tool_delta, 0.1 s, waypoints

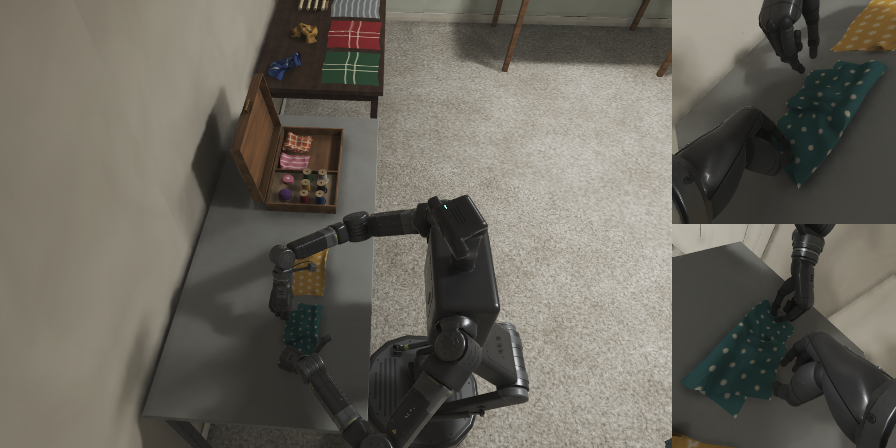R -191 1478 776, 1 100 0, -7 0 -100, 15, tips 15 26 124, 15 68 125, 6 44 74, -10 40 67, -21 38 60. L -154 1521 617, 10 98 14, 83 0 -56, 0, tips 16 -37 123, 16 -57 125, 7 -44 73, -9 -41 64, -22 -40 58. Base. Camera 2336, -1 78 62, 100 2 0

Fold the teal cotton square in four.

R498502523501500495500t501501500i500500500m500500500r500500499l500500500 L500501502500500501501t499503501i499497501m500500499r500500499l500500500 B500499500
